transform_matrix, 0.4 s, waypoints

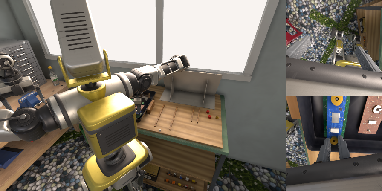R 233 -324 79, 0 0 -100, 75 -66 0, 19. L 290 230 370, 0 0 -100, 0 -100 0, 110. Base. Camera -480 136 768, 68 -48 -56, -60 -80 -5
right matrix: 0.665 0.747 -0.001 0.233 0.747 -0.665 0.004 -0.324 0.002 -0.004 -1.000 0.079; gripper: 0.019
left matrix: 1.000 0.001 0.003 0.290 0.001 -1.000 0.000 0.230 0.003 0.000 -1.000 0.370; gripper: 0.110
base: 0.000 0.000 0.000

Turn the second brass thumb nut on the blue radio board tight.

right matrix: 0.999 -0.046 0.001 0.235 -0.046 -0.999 0.006 -0.324 0.000 -0.006 -1.000 0.080; gripper: 0.013
left matrix: 1.000 0.001 0.005 0.290 0.001 -1.000 0.001 0.229 0.005 -0.001 -1.000 0.370
base: 0.000 0.000 0.001
